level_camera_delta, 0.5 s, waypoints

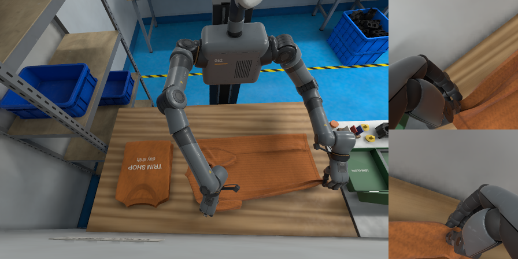R 9 904 74, 2 100 3, -42 4 -91, 0, tips 16 43 121, 24 57 124, 6 57 125, -13 51 121. L 547 887 178, -2 98 -18, 2 18 98, 0, tips 18 -45 120, 24 -58 125, 6 -57 124, -13 -51 121. Base. Camera 957, -7 87 48, 100 8 0

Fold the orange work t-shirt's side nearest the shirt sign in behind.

R511461502491493504500t506532482i498477489m500486493r500500500 L500500500t504471483i498525488m500512494r500499500 B500500500
